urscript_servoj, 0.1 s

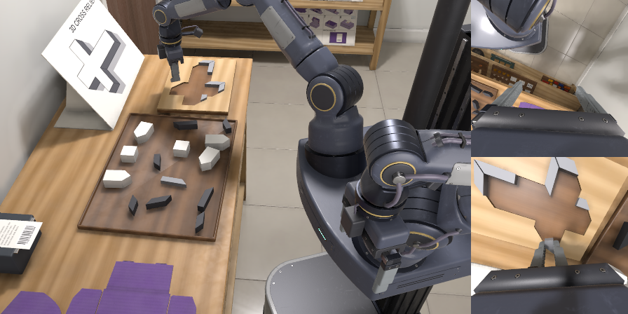R joints 54 42 7 59 -19 65 -46, 402 -652 74, 0 0 -100, -5 100 0, 16. L joints -34 -26 -17 120 -27 92 20, 230 278 296, 0 0 -100, 0 100 0, 110. Torso joints 464. Base. Camera 534 646 930, -18 -70 -69, -97 26 -1
servoj([0.9347, 0.7332, 0.1217, 1.0227, -0.3380, 1.1431, -0.7971]) # right
rq_move(217) # right
servoj([-0.5949, -0.4592, -0.3028, 2.1021, -0.4636, 1.6002, 0.3440]) # left
rq_move(0) # left
set_torso([0.464])
set_base([0.000, 0.000, 0.0000])

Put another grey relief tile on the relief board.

servoj([0.9560, 0.7324, 0.0737, 1.0119, -0.2889, 1.1330, -0.6144]) # right
rq_move(234) # right
